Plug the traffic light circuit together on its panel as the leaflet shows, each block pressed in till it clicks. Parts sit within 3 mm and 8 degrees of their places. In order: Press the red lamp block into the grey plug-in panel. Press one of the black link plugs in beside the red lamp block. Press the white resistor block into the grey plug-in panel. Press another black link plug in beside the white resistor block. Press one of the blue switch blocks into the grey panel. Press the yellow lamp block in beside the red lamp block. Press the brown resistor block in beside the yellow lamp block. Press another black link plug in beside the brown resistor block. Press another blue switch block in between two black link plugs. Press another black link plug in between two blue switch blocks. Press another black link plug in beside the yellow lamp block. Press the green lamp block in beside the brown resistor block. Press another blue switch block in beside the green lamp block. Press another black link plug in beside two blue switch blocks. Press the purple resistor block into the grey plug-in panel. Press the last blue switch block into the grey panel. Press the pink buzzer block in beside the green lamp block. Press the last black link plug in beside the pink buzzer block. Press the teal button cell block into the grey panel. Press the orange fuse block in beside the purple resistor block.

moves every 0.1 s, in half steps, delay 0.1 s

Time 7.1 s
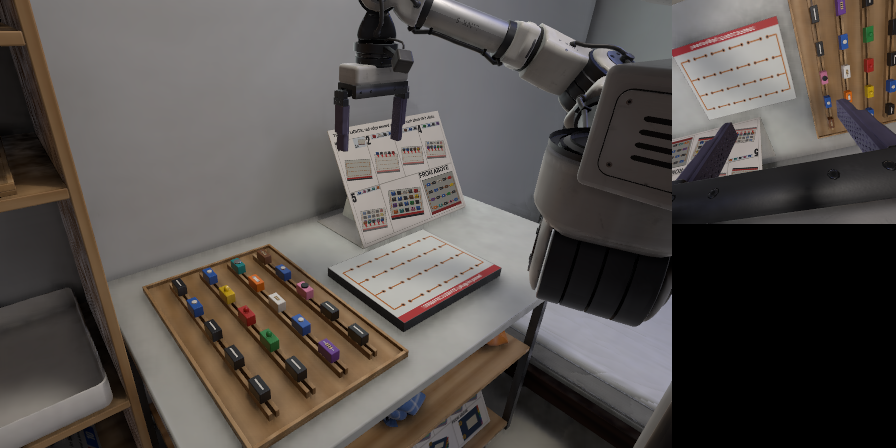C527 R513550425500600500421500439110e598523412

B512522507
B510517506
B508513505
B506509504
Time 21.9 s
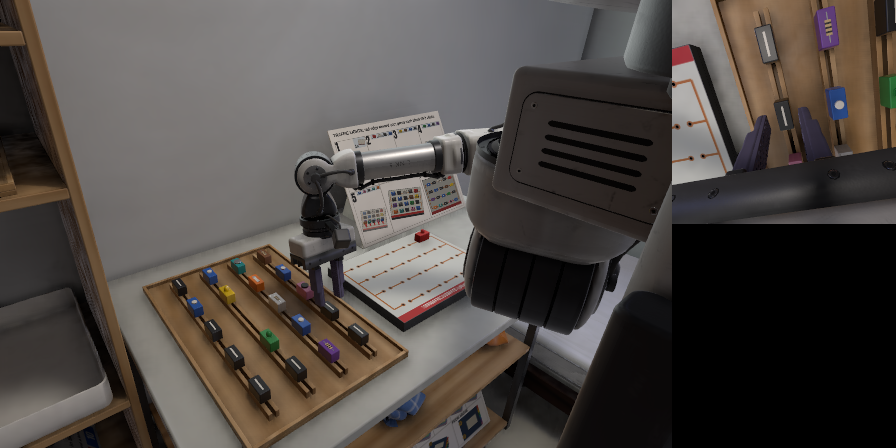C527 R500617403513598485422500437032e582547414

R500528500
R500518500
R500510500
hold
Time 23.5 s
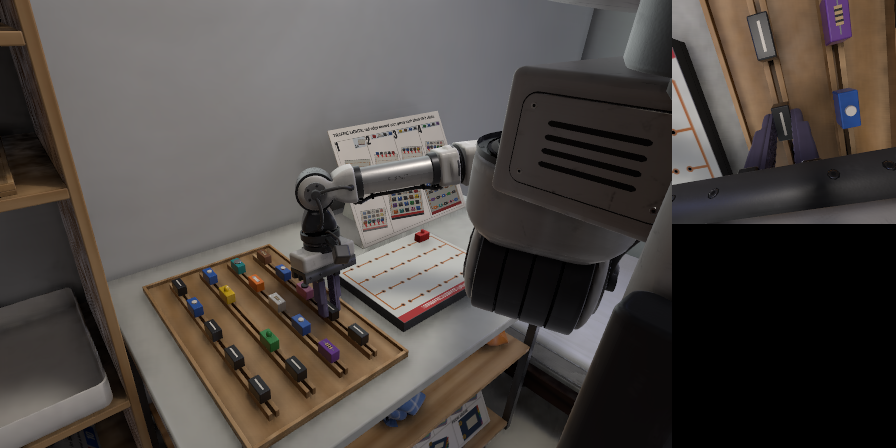C527 R500623403513598485422500437017e582550414

R504444507500504500500
R511426516500510500500
R520428528498520501500
R527448538498530501500
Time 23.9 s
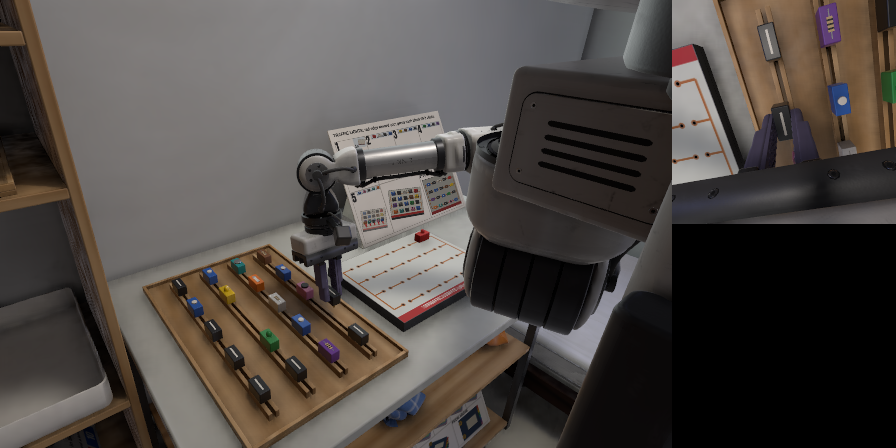C527 R500615404512598485421500438017e584545413

R531468545500536500500
R534482549500538500500
R535488551500536500500
R535492553499536498500
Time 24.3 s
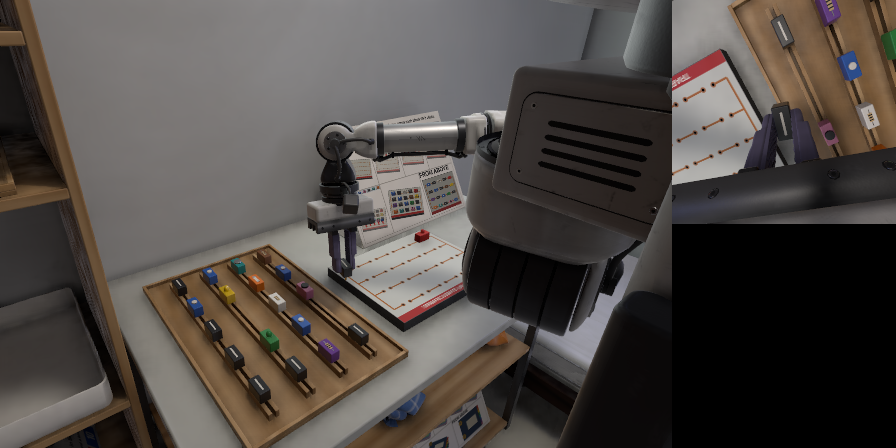C527 R507605413508598482409500460017e592541409

R535492553499538498500
R535494551500538500500
R535494551502536499500
R535494551502536499500
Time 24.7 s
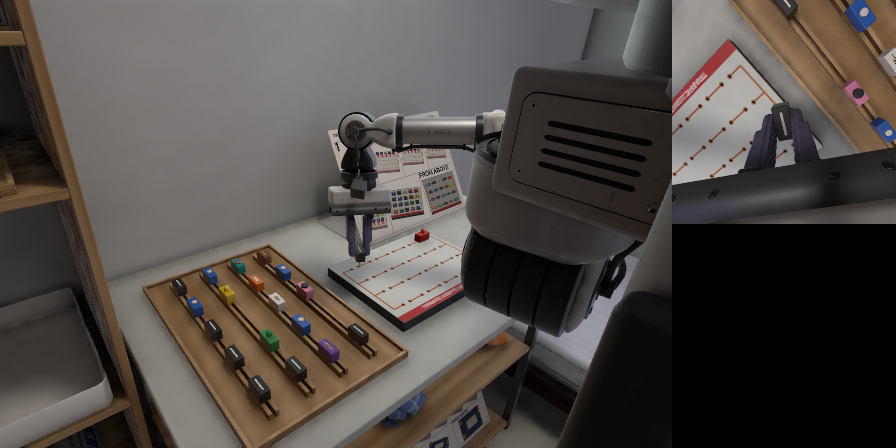C527 R514603424503598480401500485017e598540405

R537494552500538500500
R537496552500538500500
R535498553500536500500
R535498551500536500500
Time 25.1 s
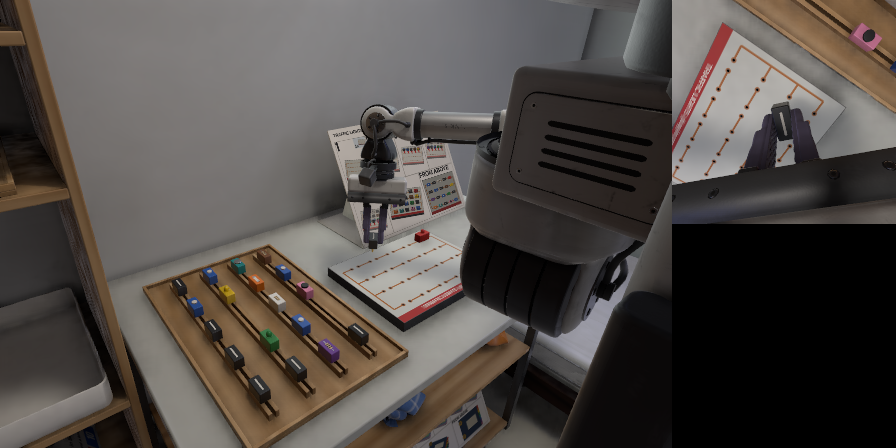C527 R521602435497598480401500512017e602540402

R535500553500536500500
R535500553502538499500
R535502553502538499500
R535504553502536499500
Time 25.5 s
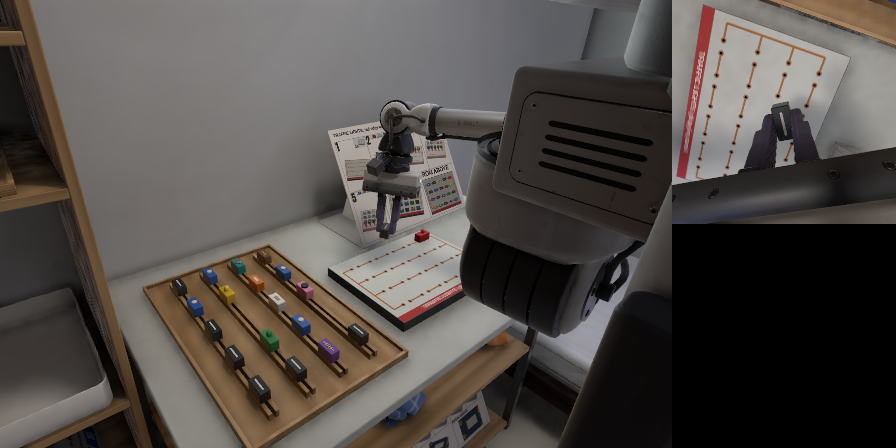C527 R528602445492598481407500537017e604540400

R535506553500536500500
R535506553500538500500
R535508553500538500500
R535514553500536500500
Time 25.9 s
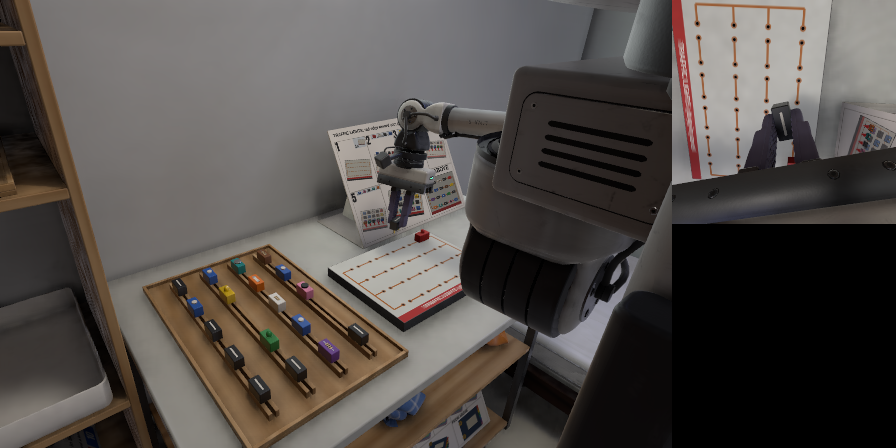C527 R536602456488598484420500561017e605541400

R532532547500532500500
R528552540501522498500
R520560528501514498500
R508550514
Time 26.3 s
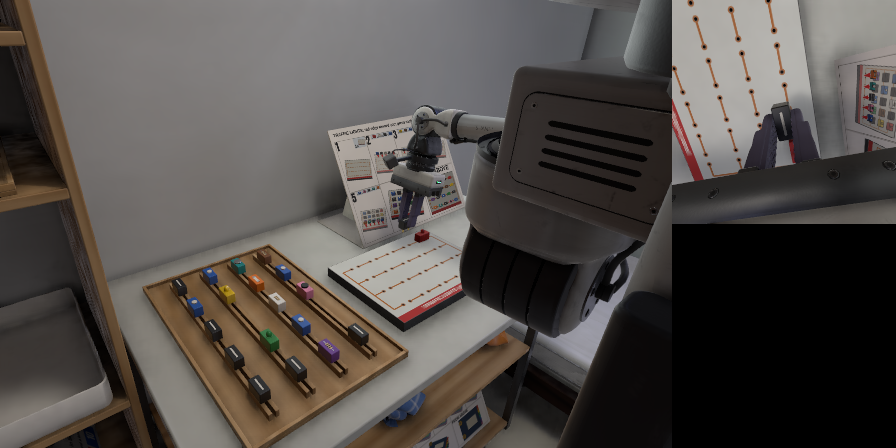C527 R542607465485598486435500576017e605544401

R503532503
hold
R499504498
hold
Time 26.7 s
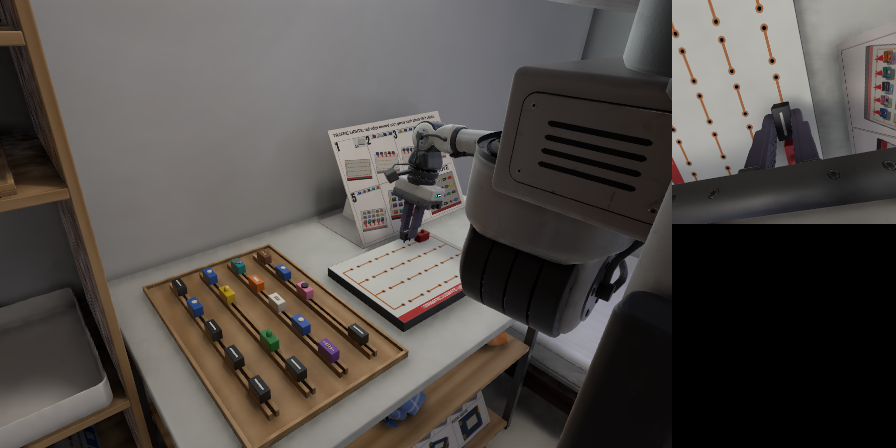C527 R544616468485598488438500578017e604548401

hold
R500502500
R502506499
R502508499
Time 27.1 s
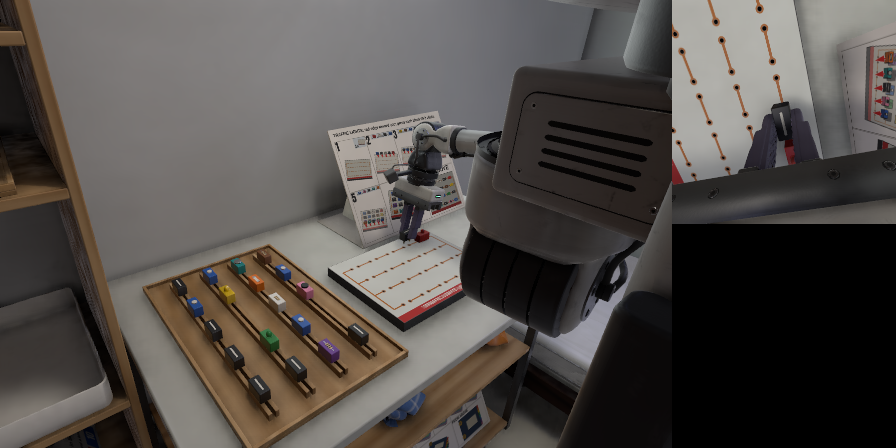C527 R543616468485598488438500578017e604548401

R500510500
R500510500
R500512500
R500510500
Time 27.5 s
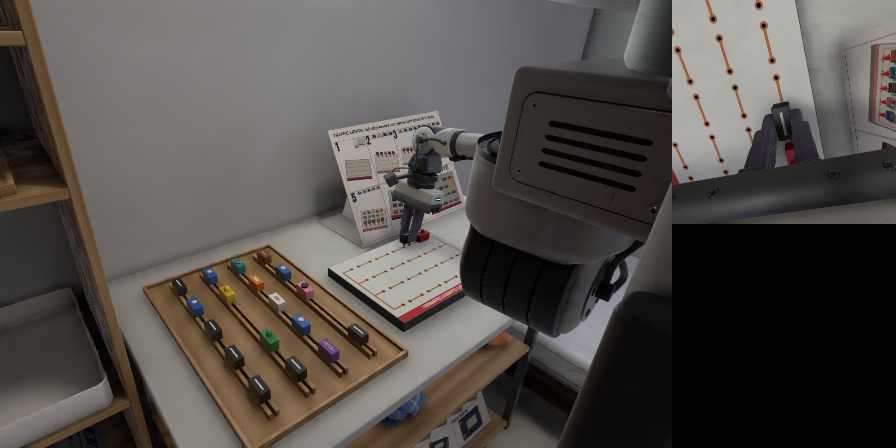C527 R544618468485598488438500578017e604549401

R500510500
R500512500
R500512500
R500510500
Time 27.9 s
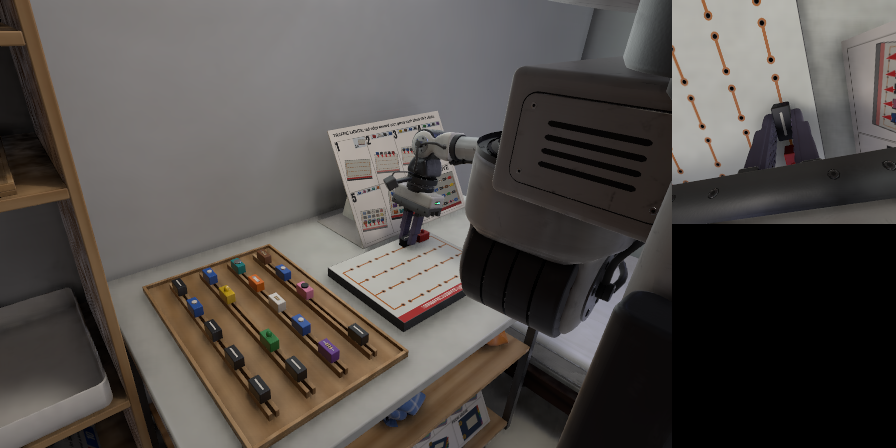C527 R544620468485598488438500578017e604550401

R500510500
R500510500
R500510500500500500500
hold
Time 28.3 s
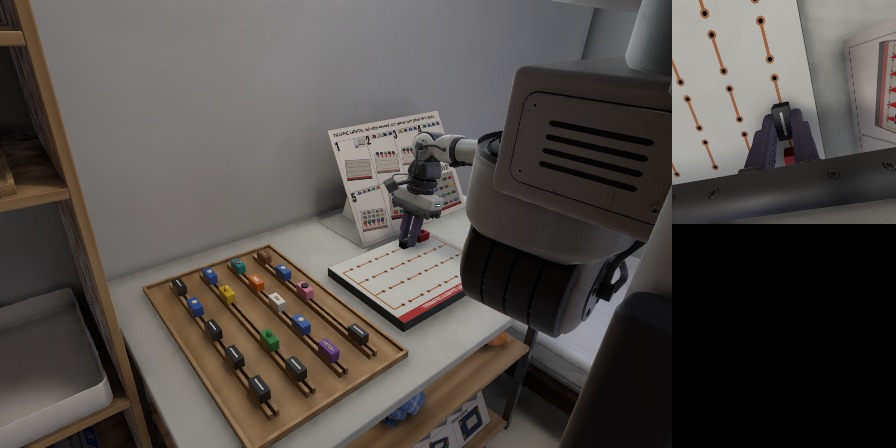C527 R544621468485598488438500578017e604551401

hold
R500502500
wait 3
R500500500
hold
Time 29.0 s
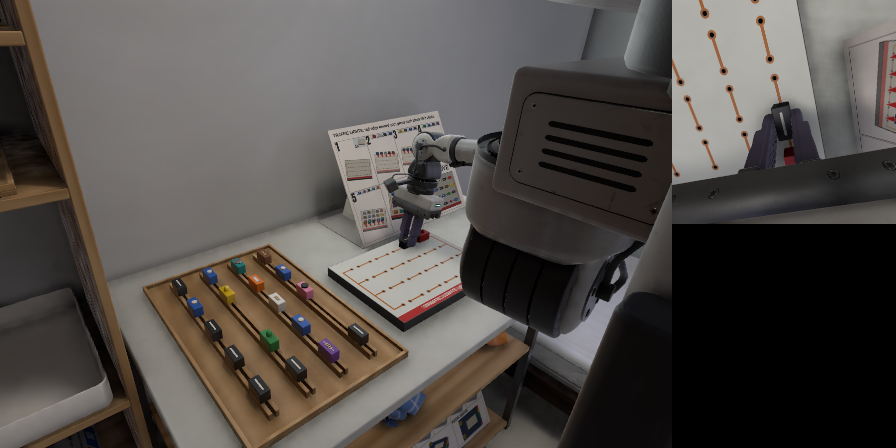C527 R544621468484598488438500578017e604551401

hold
hold
R500500500500500500515
hold
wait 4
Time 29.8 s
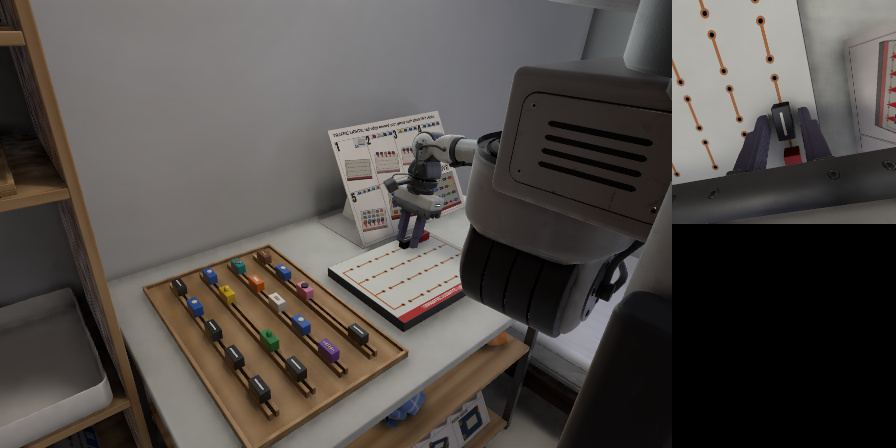C527 R544621468484598488438500578032e604551401

R500494500
R499474498
R495452495500498500500
R481436484500492500500
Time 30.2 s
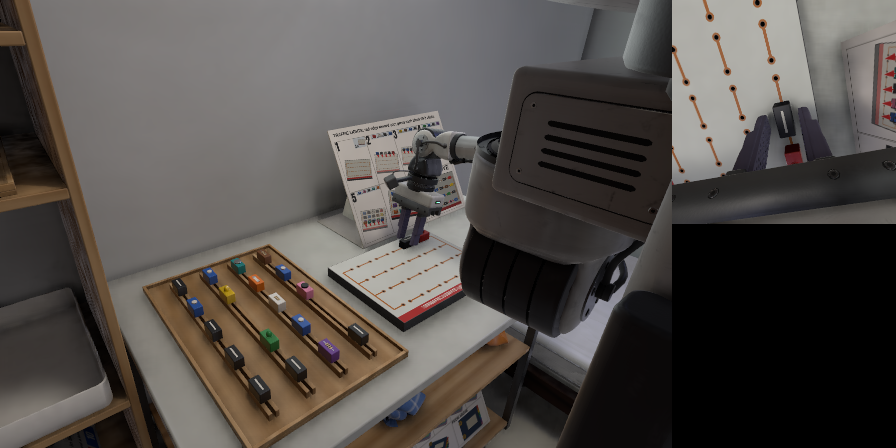C527 R544620468484598488438500578032e604550401

R465436472500484500500
R454454461500474500500
R449476456500466500500
R446490453498460501500
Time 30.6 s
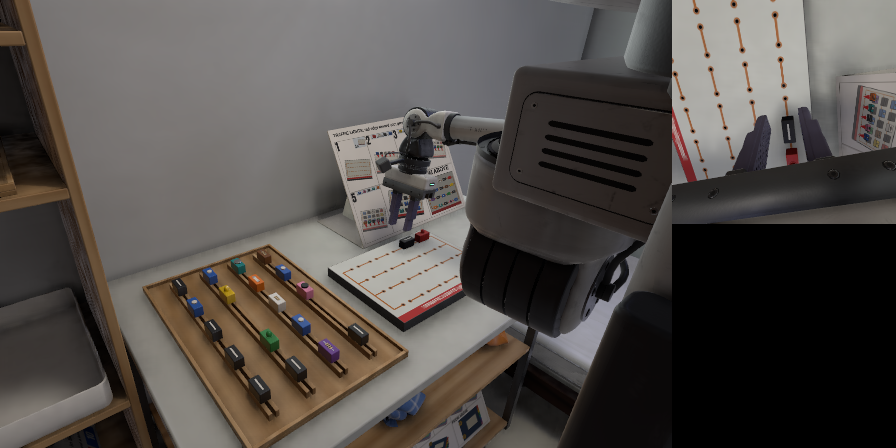C527 R536607461486598486428500569032e604544401

R446492455498460501500
R448494454500460500500
R448496452500460500500
R448498452500460500500
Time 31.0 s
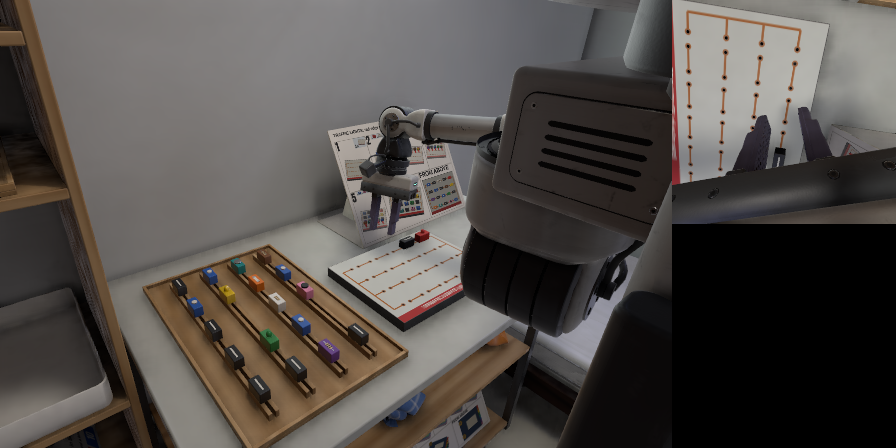C527 R525606452491598483411500545032e601542404

R446498455500462500500
R446500455500462500500
R448500454498460501500
R448502454498460501500
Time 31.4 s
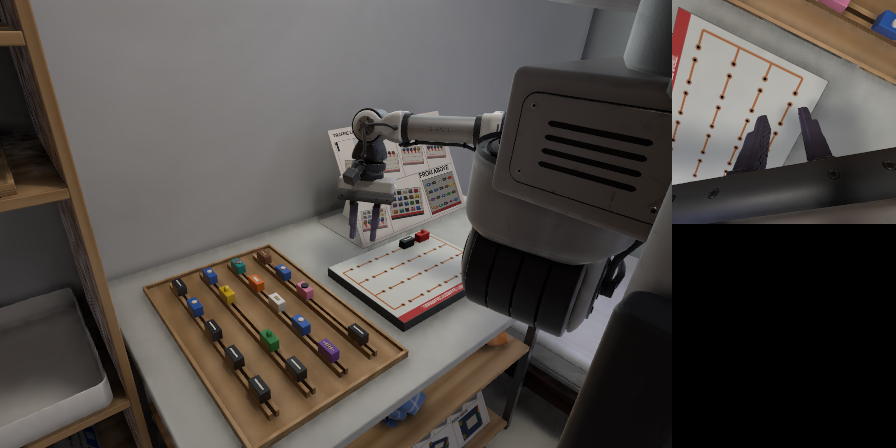C527 R514606442496598481402500519032e595542407

R446502455500460500500
R446502455500462500500
R448502454500462500500
R449506456498460501500
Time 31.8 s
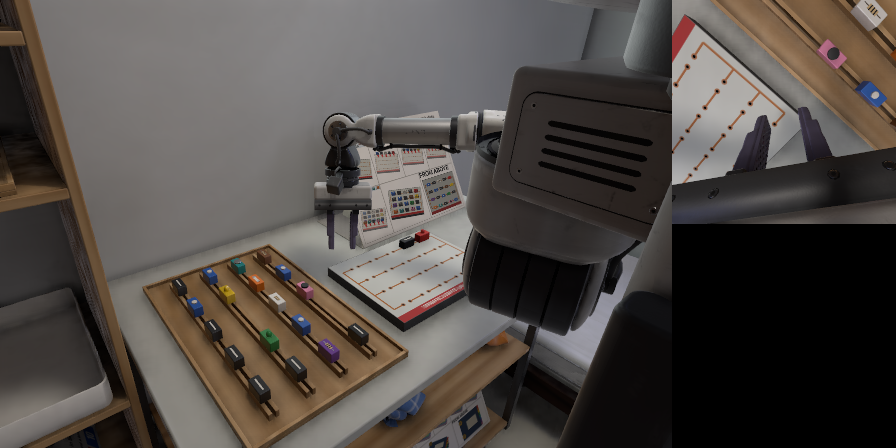C527 R503606433502598480400500491032e588542411

R449508456500460500500
R447508456500460500500
R446508455500462500500
R448510454500462500500
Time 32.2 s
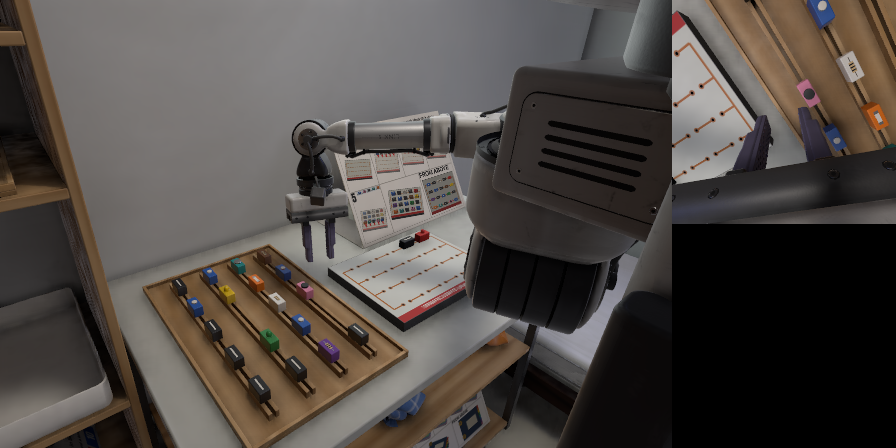C527 R493607424508598482407500463032e578543416

R446512455500462500500
R438516448498464501500
R435524445498472501500
R449532456501484502500
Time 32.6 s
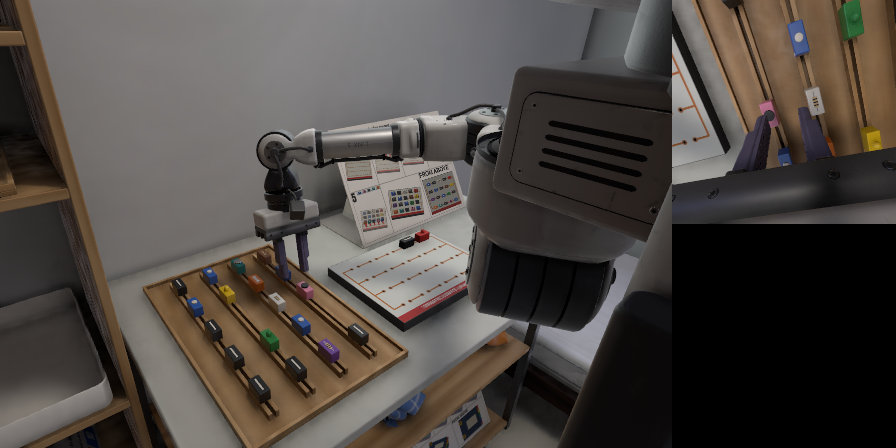C527 R481610413512598484420500440032e566545419

R468534473
R487522489
R495510497500500500500
hold
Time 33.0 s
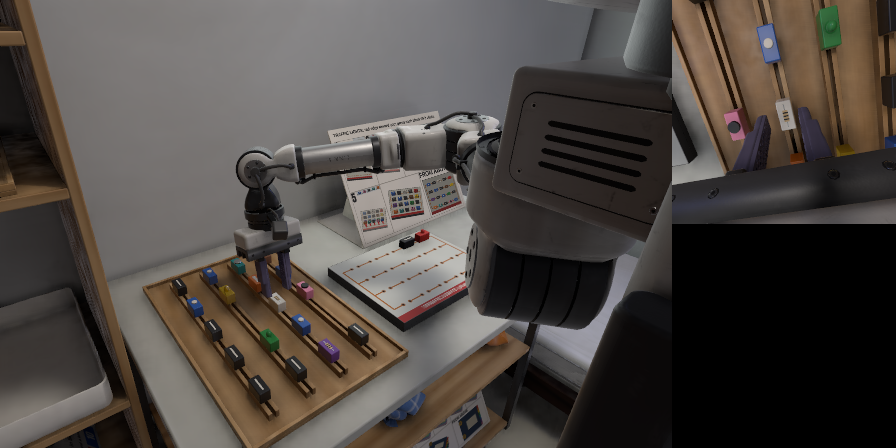C527 R475616409513598485422500437032e558548421

hold
R500512500
R500526500
R499532498
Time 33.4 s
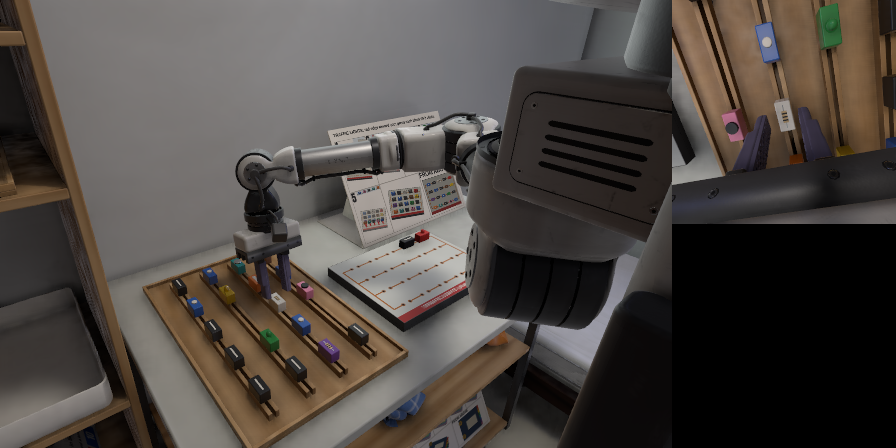C527 R475618409513598485423500437032e558548421

R500526500
R500518500
R500510500
hold
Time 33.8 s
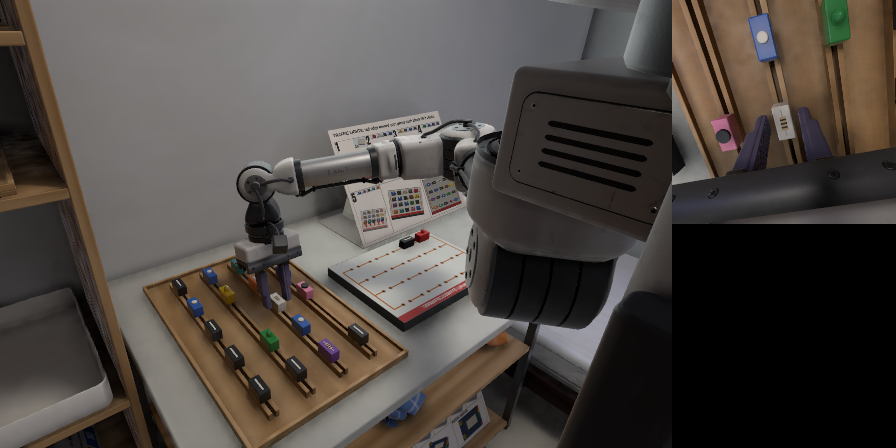C527 R475622408513598485423500437032e557551421

hold
R500500500500500500468
hold
hold
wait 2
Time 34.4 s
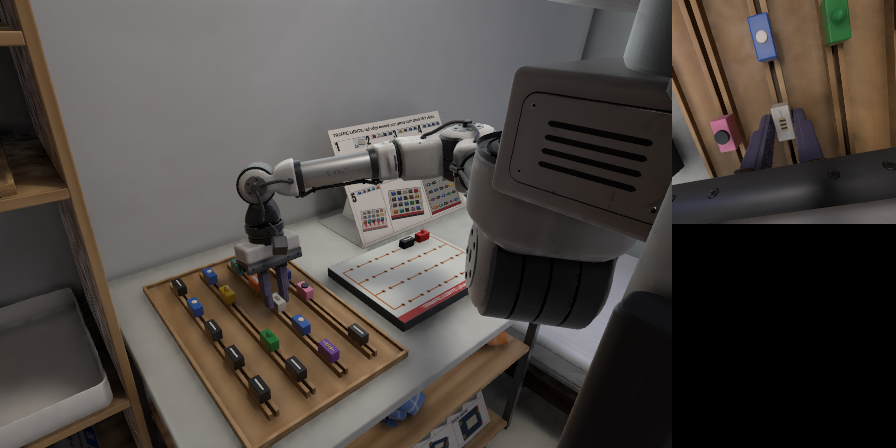C527 R475623408513598485423500437017e557551421

hold
R500490500
R500468500
R505444505500504500500
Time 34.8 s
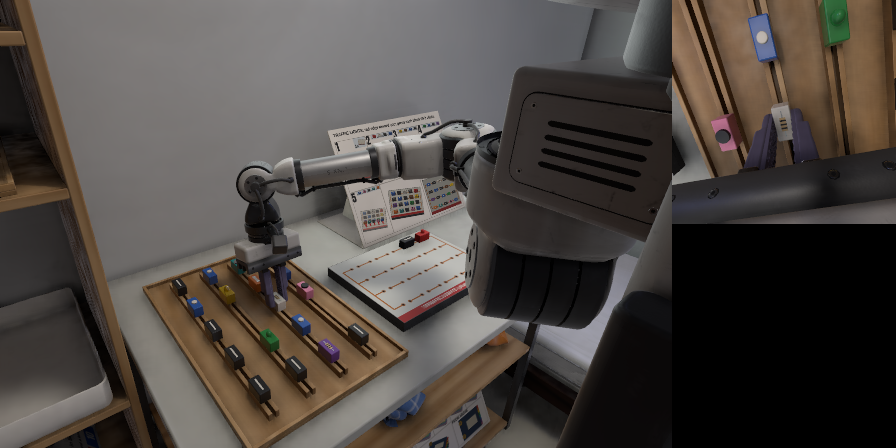C527 R475621408513598485423500437017e557551421

R514426513500512500500
R527428524500522500500
R536446532500530500500
R541468537498534501500
